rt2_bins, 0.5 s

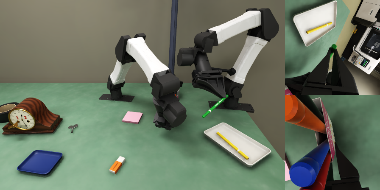R 241 29 39, -47 11 -88, 23 97 -1, 11. L 248 216 150, 76 26 -60, 55 25 80, 9. Camera 871 71 464, -86 -23 -46, -23 97 -5

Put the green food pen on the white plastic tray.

0 128 128 128 128 128 128 223 133 128 116 80 124 180 236
